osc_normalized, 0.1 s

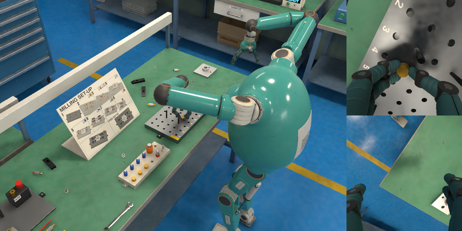R 284 -398 191, 1 1 -100, 78 63 1, 126, tips 0 -75 146, 12 74 147, -12 74 147. L 400 96 49, -4 -2 -100, 86 51 -5, 11, tips 0 14 145, 12 -14 146, -12 -13 146. Base. Camera -370 1297 1311, 43 -62 -66, -82 -58 1

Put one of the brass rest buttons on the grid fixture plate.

[0.000, 0.000, 0.000, 0.000, 0.000, 0.000, -1.00, 0.000, 0.000, 0.000, 0.000, 0.000, 0.000, 0.000, 0.000, 0.000, 0.001, 0.000, -0.002, 0.000, 0.000, 0.000, 1.00, 0.000, 0.000, 0.000, 0.000, 0.000, 0.000, 0.000, 0.000, 0.000, 0.000, 0.000, 0.000]
